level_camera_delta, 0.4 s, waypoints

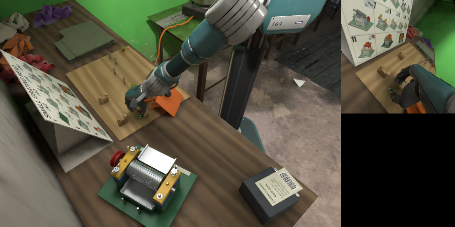R -141 700 601, -1 100 0, -81 -1 59, 28, tips 15 25 124, 23 68 126, 6 68 125, -10 40 66, -22 39 59. Base. Camera 1556, -1 77 64, 100 2 0

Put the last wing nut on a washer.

R501532500500498499500t500500500r500500500l500501500 B500500500
